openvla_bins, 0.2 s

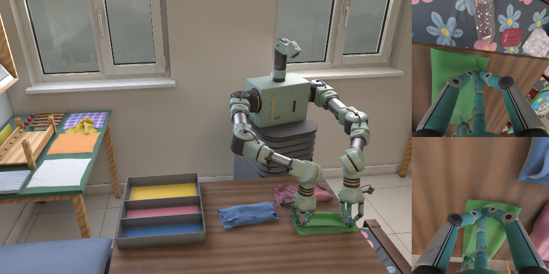R 372 337 1360, 2 88 47, 29 -45 84, 0, tips 0 -4 146, 9 6 146, -7 6 146. L 564 331 1361, 5 98 21, 72 11 -69, 0, tips 0 7 148, 7 -5 149, -5 -6 148. Base. Camera 973, -2 -88 -47

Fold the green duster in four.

128 129 128 128 128 128 44 128 124 131 131 131 132 124 130 132 128 129 128 128 128 128 12 128 131 129 131 126 130 125 126 130 128 128 128
